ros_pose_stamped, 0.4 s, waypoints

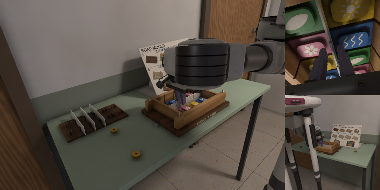R 542 79 61, 0 -25 -97, 100 -2 0, 20. Base. Camera 77 634 445, 73 -53 -44, -61 -79 -7
pose: {position: {x: 0.5420, y: 0.0790, z: 0.0615}, orientation: {x: 0.709, y: 0.694, z: -0.087, w: 0.087}}
gripper: {position: 0.0197}
base: {forward: 0.0000, left: 0.0000, turn_left: 0.000}

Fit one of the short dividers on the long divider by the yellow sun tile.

pose: {position: {x: 0.5534, y: 0.1050, z: 0.0927}, orientation: {x: 0.675, y: 0.729, z: -0.087, w: 0.076}}
base: {forward: 0.0003, left: 0.0003, turn_left: 0.000}
